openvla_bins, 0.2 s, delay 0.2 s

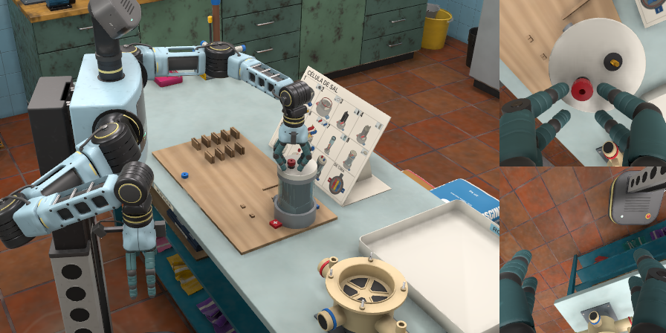R -224 219 1395, 0 84 54, -10 -53 84, 112, tips 19 -66 131, 19 66 131, -19 66 131, -19 -66 131. L 123 -9 1928, -1 85 53, 100 3 -4, 30, tips 19 23 131, 19 -23 131, -19 -23 131, -19 23 131. Base. Camera 1248, 0 -85 -53

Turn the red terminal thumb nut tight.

128 128 128 128 128 128 255 128 128 128 128 128 128 128 128 128 128 128 128 132 125 132 129 60 85 68 128 128 128 128 128 128 128 128 128 128 128 128 128 128 128
